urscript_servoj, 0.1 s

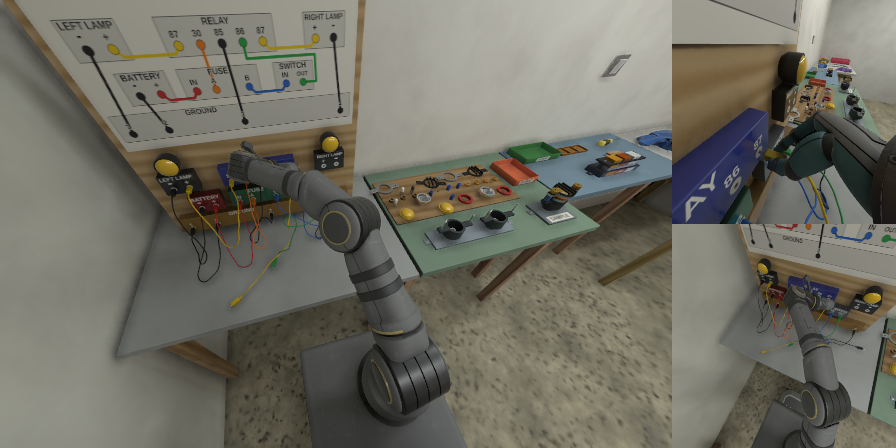R joints -6 49 39 58 99 -83 -30, 652 128 221, 64 1 -77, 2 -100 0, 2, tips 13 28 105, 16 47 106, 6 38 53. Torso joints 518. Base. Head -15 48. Camera 15 139 669, 65 -17 -74, -26 -97 0
servoj([-0.1129, 0.8477, 0.6839, 1.0195, 1.7200, -1.4528, -0.5283])
rq_move(248)
set_thumb([0.013, 0.028, 0.105])
set_index([0.016, 0.047, 0.106])
set_middle([0.006, 0.038, 0.053])
set_torso([0.518])
set_base([0.000, 0.000, 0.0000])
set_head([-0.2602, 0.8390])

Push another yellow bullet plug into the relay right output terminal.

servoj([-0.1296, 0.8796, 0.6769, 0.9647, 1.7107, -1.4514, -0.5502])
rq_move(255)
set_thumb([0.018, 0.056, 0.091])
set_index([0.019, 0.018, 0.089])
set_base([0.000, 0.000, 0.0001])
set_head([-0.2591, 0.8386])
